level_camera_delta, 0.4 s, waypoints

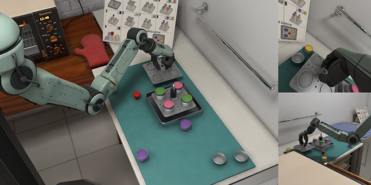R 57 984 1121, 0 100 0, 93 0 36, 18, tips 20 38 148, 30 75 149, 8 75 150, -13 51 68. Camera 1866, -4 72 69, 100 6 0

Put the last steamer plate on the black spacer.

R504412483499499500485t503526491i498488496m499486494r500501499
